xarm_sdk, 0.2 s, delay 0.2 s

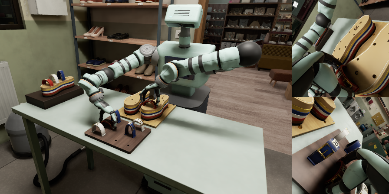R 608 -151 27, 10 1 -100, -1 100 1, 63, tips 13 2 104, 18 79 107, 4 77 105. L 422 -33 96, 10 -1 -99, -1 100 -1, 63, tips 10 -2 104, 16 -77 105, 2 -77 105. Base. Camera 1148 336 473, -81 -44 -40, -49 87 3
right.set_servo_cartesian([607.8, -151.4, 26.7, 179.6, 5.7, -179.5])
right.set_gripper_position(669)
right.move_thumb(12.9, 2.0, 104.4)
right.move_index(17.7, 79.2, 107.1)
right.move_middle(3.8, 76.9, 105.0)
left.set_servo_cartesian([422.1, -33.5, 96.3, -179.2, 5.8, -179.4])
left.set_gripper_position(660)
left.move_thumb(10.0, -1.9, 104.0)
left.move_index(16.4, -77.0, 105.2)
left.move_middle(2.5, -77.3, 105.0)
base.move(0.0, 0.0, 0.0)

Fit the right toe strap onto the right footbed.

right.set_servo_cartesian([607.3, -151.3, 36.0, 179.6, 5.7, -179.6])
right.set_gripper_position(479)
right.move_thumb(13.6, 23.7, 102.8)
right.move_index(17.2, 73.2, 107.9)
right.move_middle(3.7, 69.6, 104.6)
left.set_servo_cartesian([469.4, -14.4, 128.8, -179.2, 5.8, -179.4])
left.set_gripper_position(766)
left.move_thumb(11.8, 3.3, 104.0)
left.move_index(17.0, -82.0, 105.2)
left.move_middle(3.5, -81.7, 105.0)
base.move(0.0, -0.1, 0.0)
